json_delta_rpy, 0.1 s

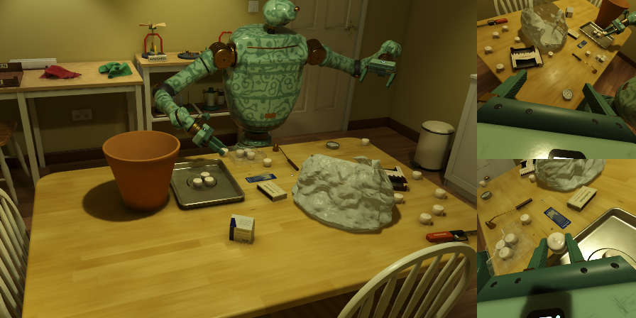R 472 -354 107, 43 71 -56, 86 -51 0, 34. L 408 381 320, 46 -67 -58, -82 -58 1, 110. Base. Camera 1925 -863 810, -84 33 -43, 35 94 4

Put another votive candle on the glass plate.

{"right": {"position": {"x": 4.9, "y": -23.8, "z": 1.8}, "rotation": {"roll": -0.3, "pitch": 0.3, "yaw": -2.5}, "grip": 0.22}}
